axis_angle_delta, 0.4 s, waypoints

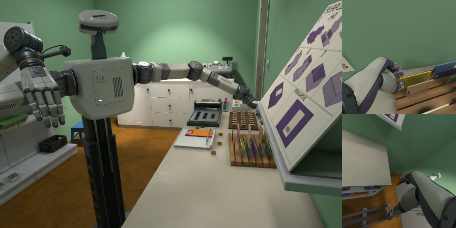R 457 -326 383, 0 0 -100, 100 0 0, 96, tips 15 -12 123, 21 106 124, 4 106 125, -13 107 122, -28 104 102. L 521 719 110, 42 -39 -82, -74 -66 -7, 13, tips 15 -33 125, 24 -61 125, 6 -61 125, -10 -40 66, -21 -39 59. Base. Camera 1125 -457 559, -74 60 -29, 64 76 -5

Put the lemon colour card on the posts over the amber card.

right position: 0.0 0.0 0.0
left position: 0.7 -0.7 -1.7; rotation: -0.18 -0.14 0.97 0.1; gripper: 0.3; thumb: 0.0 -0.6 0.0; index: 0.0 0.6 0.0; middle: 0.0 0.4 0.0; ring: 0.0 0.0 0.0; little: 0.0 0.0 0.0
